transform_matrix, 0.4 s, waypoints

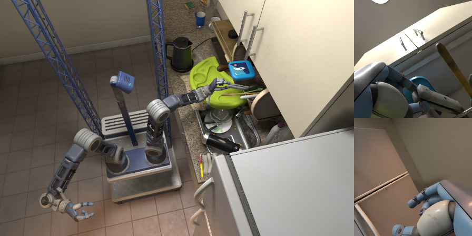R 592 -203 1071, -4 100 -8, 98 5 20, 21, tips 13 16 104, 13 63 105, 5 37 62, -9 34 55. L 127 597 1198, 37 90 24, 8 22 -97, 7, tips 12 -25 104, 13 -52 106, 6 -38 53, -9 -36 47. Camera 938 139 2238, -53 11 -84, 22 98 -1
right matrix: -0.207 0.978 -0.035 0.592 0.074 0.052 0.996 -0.203 0.976 0.203 -0.083 1.071; gripper: 0.021; thumb: 0.013 0.016 0.104; index: 0.013 0.063 0.105; middle: 0.005 0.037 0.062; ring: -0.009 0.034 0.055
left matrix: 0.926 0.084 0.369 0.127 -0.379 0.222 0.899 0.597 -0.006 -0.972 0.237 1.198; gripper: 0.007; thumb: 0.012 -0.025 0.104; index: 0.013 -0.052 0.106; middle: 0.006 -0.038 0.053; ring: -0.009 -0.036 0.047

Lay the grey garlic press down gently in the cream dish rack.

right matrix: -0.207 0.978 -0.033 0.593 0.073 0.049 0.996 -0.203 0.976 0.203 -0.081 1.071; gripper: 0.022; middle: 0.005 0.037 0.061; ring: -0.009 0.034 0.054
left matrix: 0.927 0.078 0.367 0.127 -0.375 0.200 0.905 0.598 -0.002 -0.977 0.214 1.194; gripper: 0.000; thumb: 0.016 -0.048 0.094; index: 0.018 -0.027 0.094; middle: 0.005 -0.037 0.053
